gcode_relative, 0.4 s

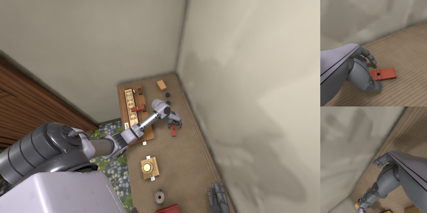R 356 -171 1001, 60 80 -8, 33 -34 -88, 96, tips 15 -12 123, 26 105 124, 5 106 125, -16 106 122, -40 102 103. L 447 184 815, -26 -34 -91, -85 52 5, 33, tips 15 -13 125, 23 -79 125, 5 -43 74, -11 -40 66, -27 -38 59. Base. Head 50 63. Camera 201 48 1651, 29 35 -89, 77 -64 0

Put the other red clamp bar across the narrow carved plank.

T2 G91 G1 X-1.5 Y-2.4 Z-15.6 A0.0 B0.0 C0.0 S14.7
T2 M100 (thumb) 0.0 -14.6 0.0
T2 M100 (index) -1.6 12.1 0.0
